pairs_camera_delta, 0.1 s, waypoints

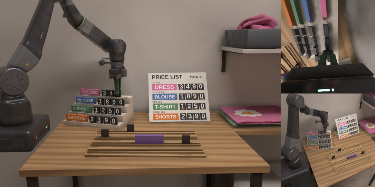R -115 -11 1421, 1 98 21, 29 -20 94, 11. Base. Camera 1225, -1 -98 -20

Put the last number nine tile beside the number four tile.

position x=+0 y=+5 z=+1 grip=+13 | base forward=+0 left=+0 turn_left=-0.1
